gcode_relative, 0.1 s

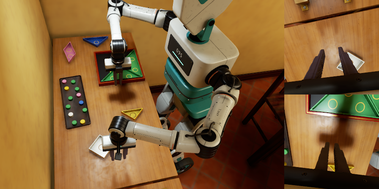R 390 -148 118, 0 0 -100, -97 23 0, 14. L 539 252 118, 0 0 -100, 97 -24 0, 40. Base. Camera 690 640 1096, -31 -53 -79, -91 41 8

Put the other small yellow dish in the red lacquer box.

M100 (base) 1.9 0.4 2.0
